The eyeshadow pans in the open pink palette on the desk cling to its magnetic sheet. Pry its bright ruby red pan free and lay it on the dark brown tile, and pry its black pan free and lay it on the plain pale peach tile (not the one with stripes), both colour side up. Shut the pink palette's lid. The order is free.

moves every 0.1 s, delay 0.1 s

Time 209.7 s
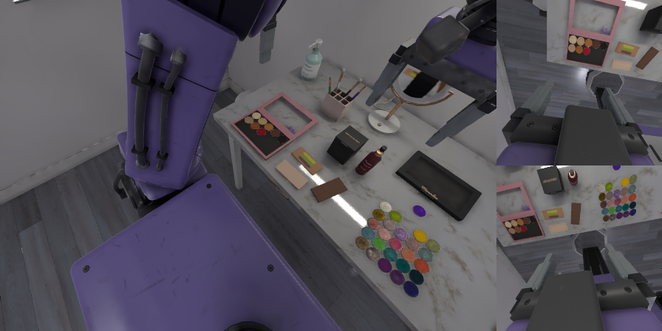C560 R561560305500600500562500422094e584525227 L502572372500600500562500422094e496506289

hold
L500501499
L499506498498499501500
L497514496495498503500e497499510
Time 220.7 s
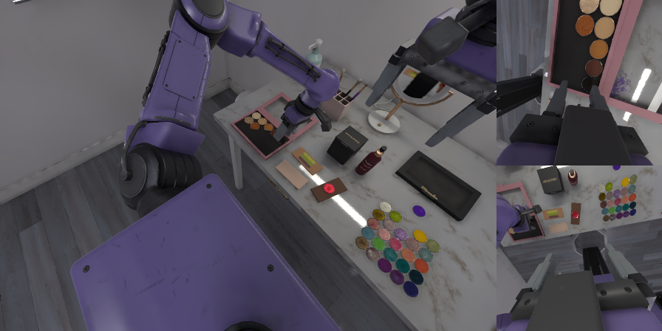C560 R561560305500600500562500422094e584526227 L529640360464593496573531561044e478545352

L500518501
L500511500
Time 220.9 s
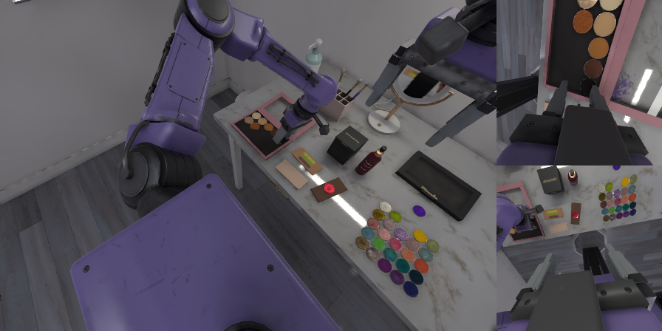C560 R561560305500600500562500422094e584525227 L529644360464593496573531561044e480547352

L499505499
L497503498
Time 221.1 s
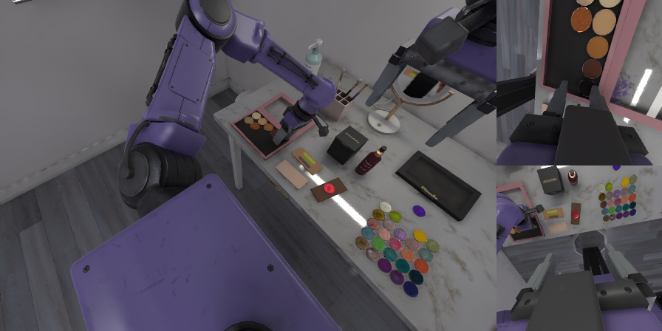C560 R561560305500600500562500422094e584526227 L529646360464593496573530561044e480547352

L496503497
L495503496e494503502
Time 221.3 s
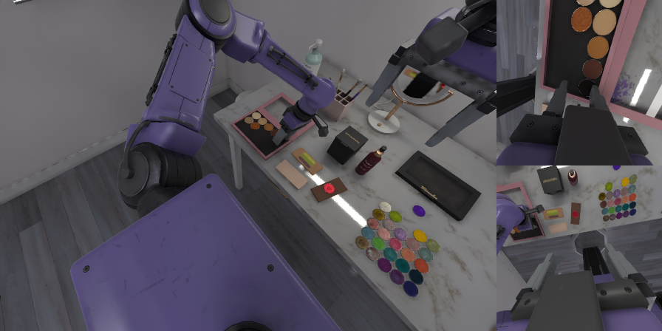C560 R561560305500600500562500422094e584526227 L529646360465593497573530561044e480547352

L494503495
L493503495
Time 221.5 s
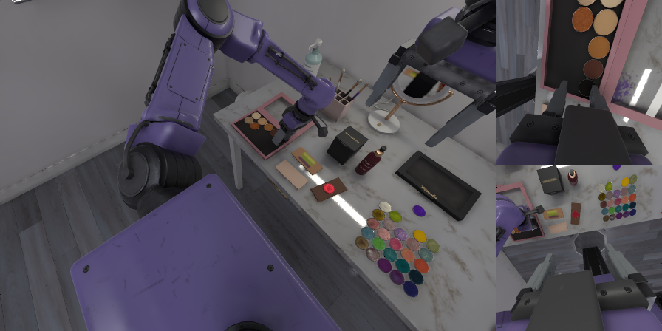C560 R561560305500600500562500422094e584525227 L529646359465594497573530561044e479547352

L492503495
L493503495
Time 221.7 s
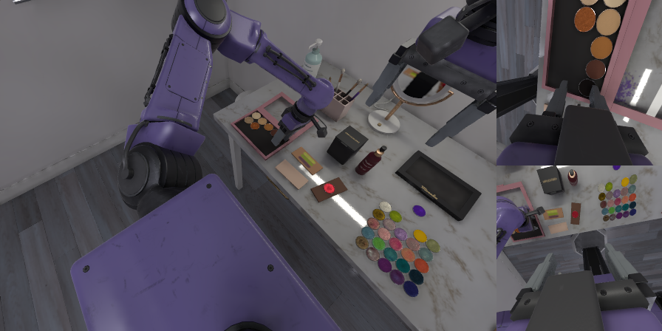C560 R561560305500600500562500422094e584525227 L528646359465594497574529561044e478547353

L493503495
L493503495
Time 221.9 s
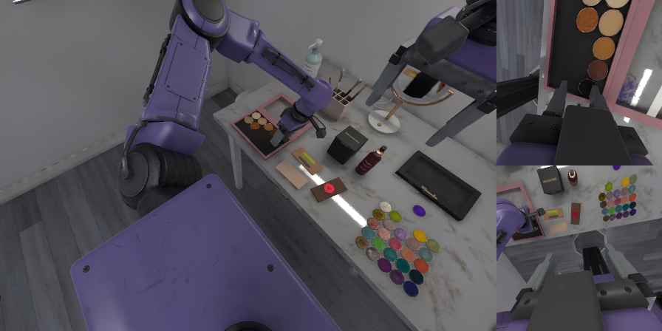C560 R561560305500600500562500422094e584525227 L527646358465594497574529561044e478547353

L492503495
L492503495
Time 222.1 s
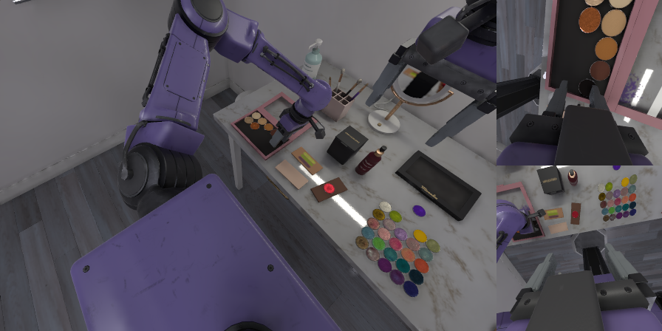C560 R561560305500600500562500422094e584525227 L526646358465594497574529561044e477547353

L492503495
L493503495
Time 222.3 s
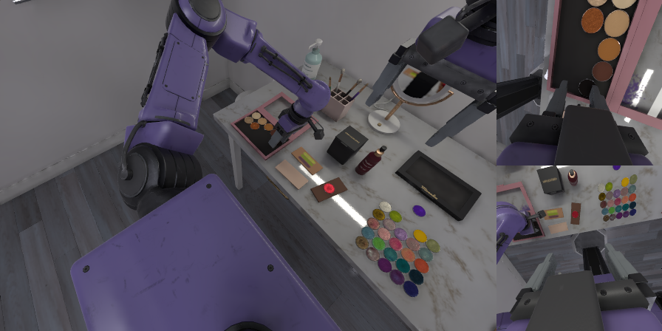C560 R561560305500600500562500422094e584525227 L525646357465594497574529561044e476546353

L494502496499500500500
L496499498500500497500
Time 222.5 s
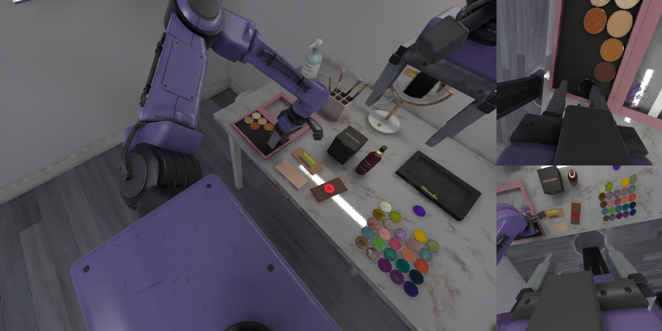C560 R561560305500600500562500422094e584525227 L525646356465594497574529561044e475546353

L499495499500500493500
L502495502501500488500
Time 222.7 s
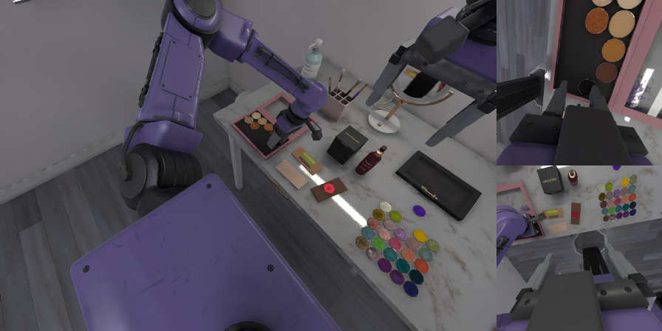C560 R561560305500600500562500422094e584525227 L524646356466594497574529561044e474546353

L504498504501500484500e464508504
L505502505502500482500e461513504
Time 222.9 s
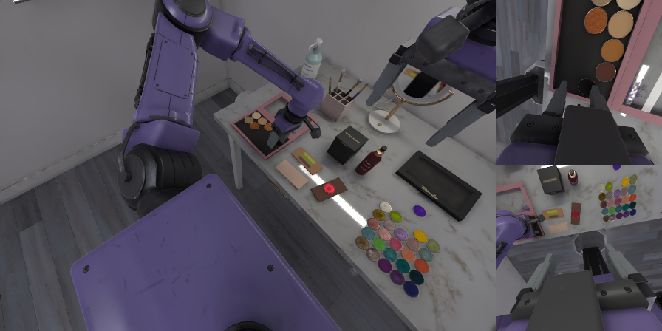C561 R561560305500600500562500422094e584525227 L524645356474597498576522561044e470546353

L506504506502500481500
L506505506502500483500
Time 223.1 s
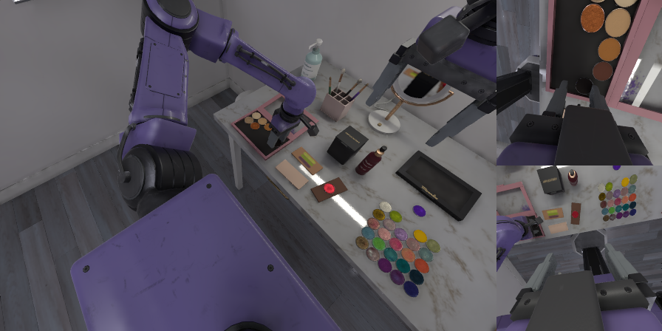C560 R561560305500600500562500422094e584525227 L525646357484599499578513561044e463548354

L505506505501500486500
L503508503
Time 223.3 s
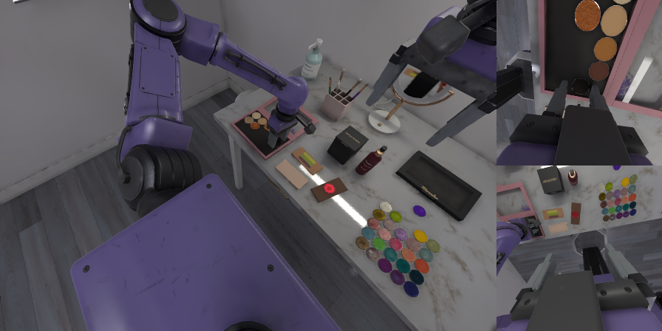C561 R561560305500600500562500422094e584525227 L526646358495600499579505561044e457550354

L501510501
L500509500
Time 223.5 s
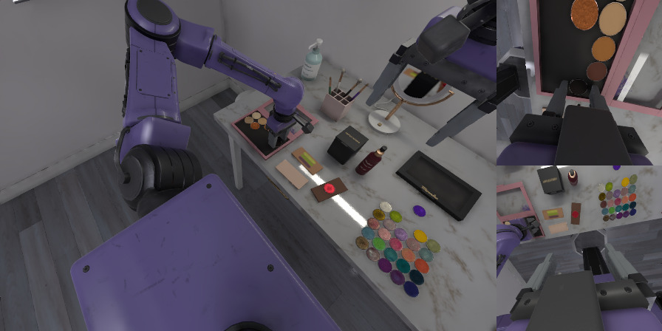C561 R561560305500600500562500422094e584525227 L527647359499600500579501562044e454552354

hold
hold
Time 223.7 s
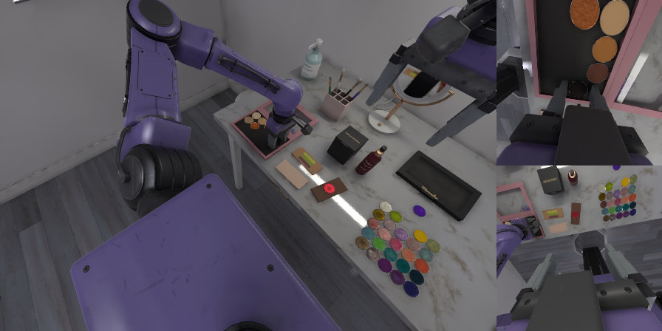C561 R561560305500600500562500422094e584525227 L527649359499600500579501561044e454553354

hold
L500500500500500499487
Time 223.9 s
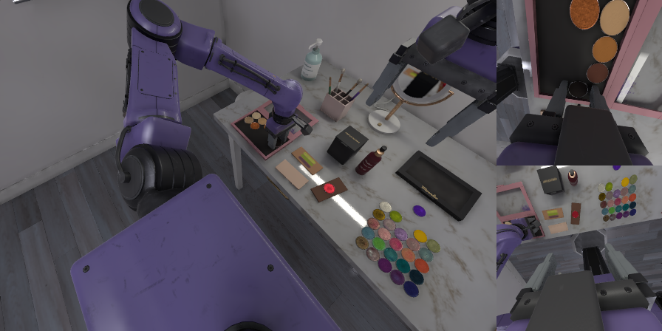C560 R561560305500600500562500422094e584525227 L527649359500600500579500561044e454553354

hold
hold
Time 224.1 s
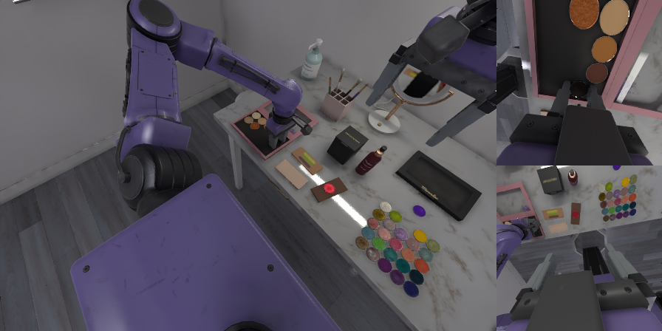C560 R561560305500600500562500422094e584525227 L527649359500600500579500561035e454553354

hold
L500499500502500498494
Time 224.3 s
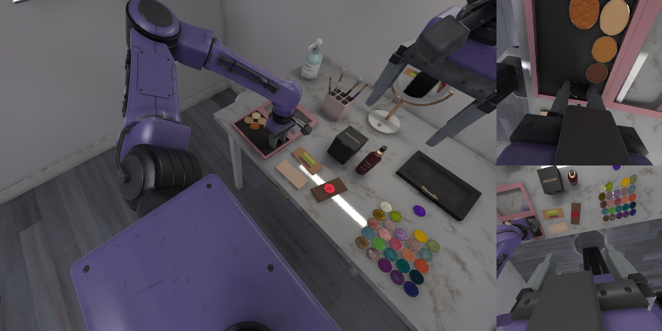C560 R561560305500600500562500422094e584525227 L527649359500600500579500561035e453553354

L500498500505500495500
L500491499506500493500
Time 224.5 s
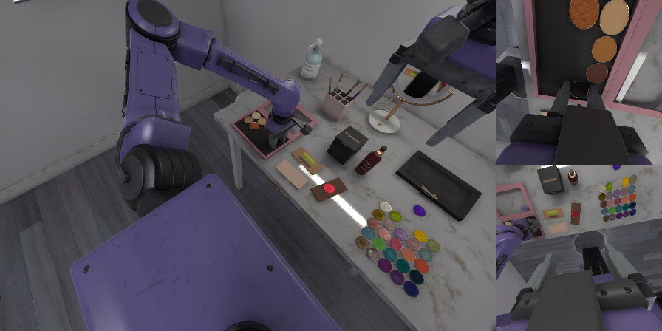C560 R561560305500600500562500422094e584525227 L527649359501600501579498561035e453553354

L501482496504501495500e482501496
L505479485501504498500e493496497
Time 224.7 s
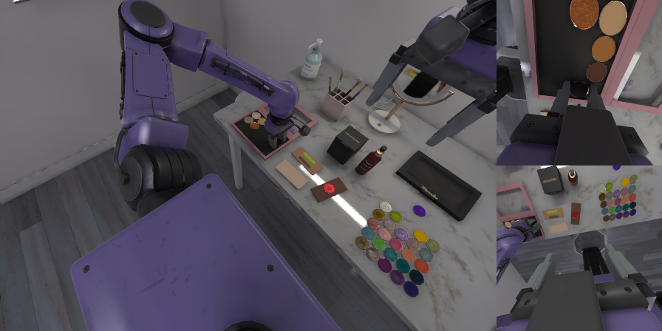C561 R561560305500600500562500422094e584525227 L527648358506600505579493561035e450553354

L510483470499509502500e510491500
L515490455498514504500
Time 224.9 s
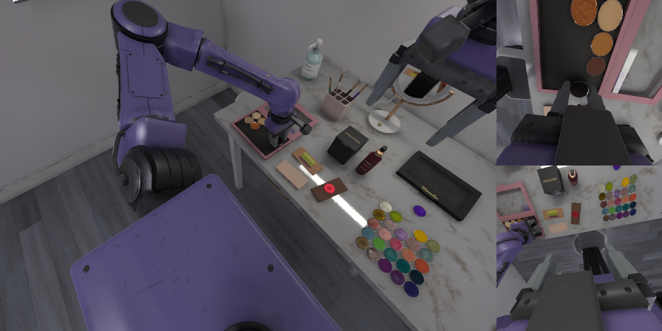C561 R561560305500600500562500422094e584525227 L528644356507600505580492559035e448553353

L517495447498517504500
L517500444498517504500
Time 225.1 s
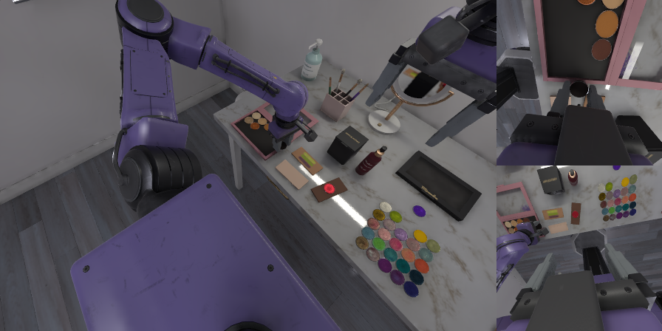C561 R561560305500600500562500422094e584525227 L530643348505600504585494552035e451551353

L516502446498516503500e541488499
L514505453497514503500e538493499
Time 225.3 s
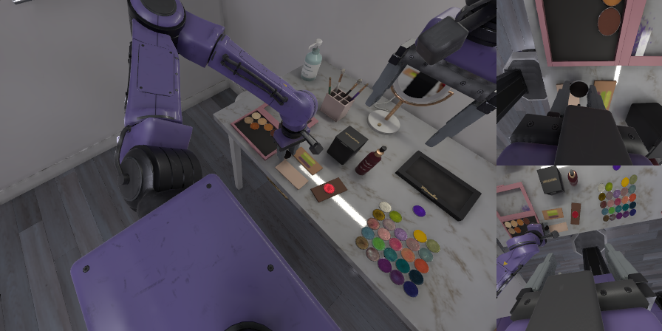C560 R561560305500600500562500422094e584525227 L533643339502600503590497544035e458548353

L512508464498511502500e531498499
L508508476498507501500
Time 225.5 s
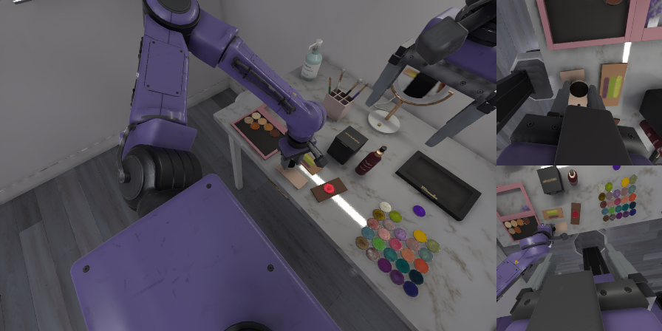C560 R561560305500600500562500422094e584525227 L535643331501600501593499536035e465546353

hold
L501502495
